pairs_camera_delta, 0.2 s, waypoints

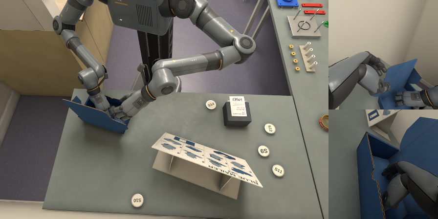R -313 8 1101, -5 47 88, 52 76 -38, 82, tips 15 -4 123, 28 95 124, 6 95 125, -17 95 121. L -180 -19 799, -63 2 78, 48 -77 41, 29, tips 17 -24 123, 26 -70 124, 6 -70 125, -15 -70 121. Base. Camera 1020, -1 -41 -91

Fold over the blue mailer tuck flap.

R: position x=-1 y=+4 z=+14 rotation rx=+0.4 ry=+0.0 rz=+0.0 grip=-15 thumb thumb_x=+2 thumb_y=+4 thumb_z=+1 index index_x=+0 index_y=-1 index_z=+1 middle middle_x=+0 middle_y=+0 middle_z=+0 ring ring_x=+0 ring_y=+0 ring_z=+0 | L: position x=-37 y=+26 z=-14 rotation rx=+6.6 ry=-7.0 rz=-8.4 grip=+1 thumb thumb_x=+0 thumb_y=+0 thumb_z=+0 index index_x=+0 index_y=+1 index_z=+0 middle middle_x=+0 middle_y=+0 middle_z=+0 ring ring_x=+0 ring_y=+0 ring_z=+0 | base forward=+0 left=+0 turn_left=+0.0
